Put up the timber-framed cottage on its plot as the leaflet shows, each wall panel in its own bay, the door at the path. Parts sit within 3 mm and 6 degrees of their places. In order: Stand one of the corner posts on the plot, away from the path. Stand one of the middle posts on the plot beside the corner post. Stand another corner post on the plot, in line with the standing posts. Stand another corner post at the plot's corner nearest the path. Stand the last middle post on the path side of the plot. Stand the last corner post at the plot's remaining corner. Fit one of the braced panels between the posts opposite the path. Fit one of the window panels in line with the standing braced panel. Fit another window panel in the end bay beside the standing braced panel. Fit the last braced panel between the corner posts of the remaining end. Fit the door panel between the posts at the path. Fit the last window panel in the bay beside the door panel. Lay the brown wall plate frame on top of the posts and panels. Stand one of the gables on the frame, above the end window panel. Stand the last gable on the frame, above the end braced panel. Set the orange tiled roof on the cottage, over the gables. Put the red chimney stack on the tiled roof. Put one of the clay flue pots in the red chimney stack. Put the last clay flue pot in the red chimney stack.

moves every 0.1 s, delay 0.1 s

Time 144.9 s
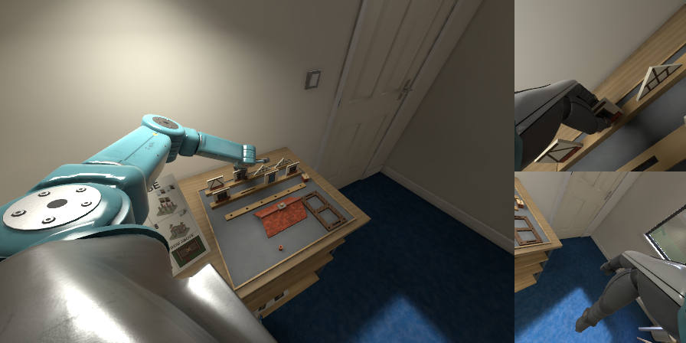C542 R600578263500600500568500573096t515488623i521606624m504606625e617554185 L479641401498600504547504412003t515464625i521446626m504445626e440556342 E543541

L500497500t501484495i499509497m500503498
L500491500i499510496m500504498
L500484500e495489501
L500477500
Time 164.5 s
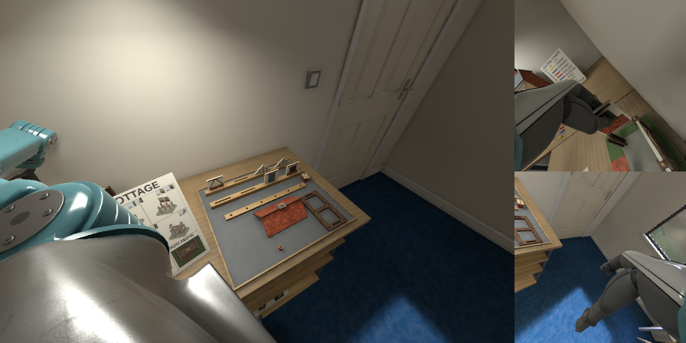C542 R600577263500600500568500573096t515488623i521606624m504606625e617554185 L322607339492600497584509553001t515463624i522447626m505445625e382548291 E543541

L500508500
L501508501
L500508500
L500508500
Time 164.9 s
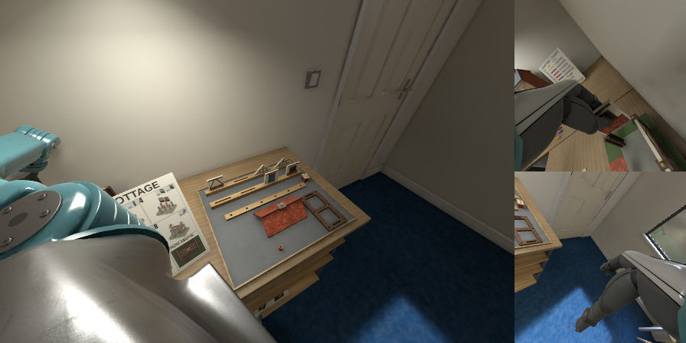C542 R600577263500600500568500573096t515488623i521606624m504606625e617554185 L322610339491600497584509553001t515463624i522447626m505445625e382549291 E543541

L500507500
L500504500t504485495
hold
hold
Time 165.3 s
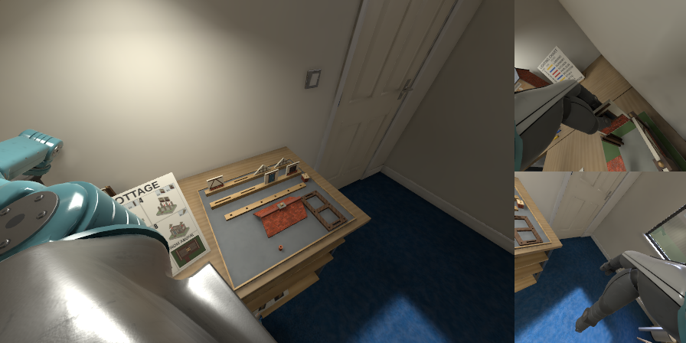C542 R600577263500600500568500573096t515488623i521606624m504606625e617554185 L322613339491600497584509553001t516463624i522447626m505445625e383550291 E543541

hold
hold
L500508500
L500517500499501500500
L500524500
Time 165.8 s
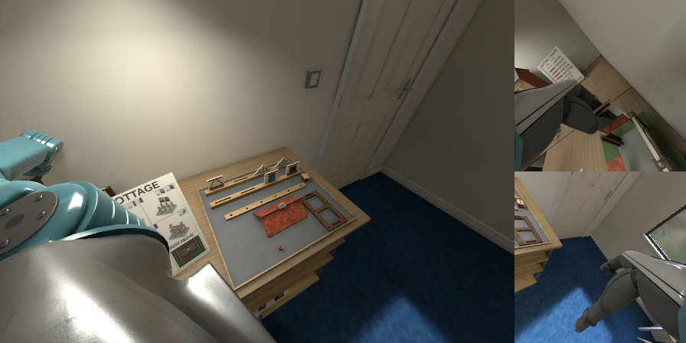C542 R600577263500600500568500573096t515488623i521606624m504606625e617554185 L321614339491600497584509553001t516463624i522447626m505445625e383551292 E543541

L500527500
L500528500
L501527500
L501521500
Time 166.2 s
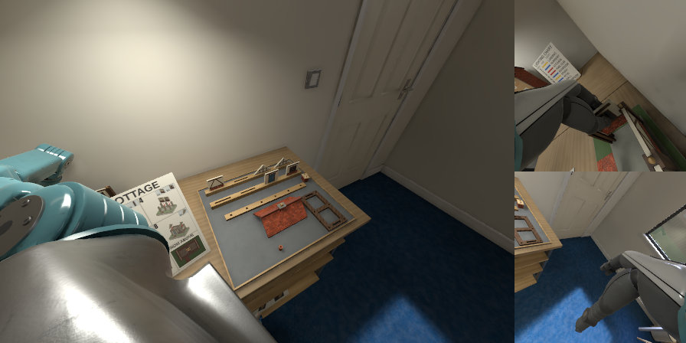C542 R600577263500600500568500573096t515488623i521606624m504606625e617554185 L321625339491600496585509552001t516463624i522447626m505445625e385556295 E543541

L500514500
hold
L500502500
hold
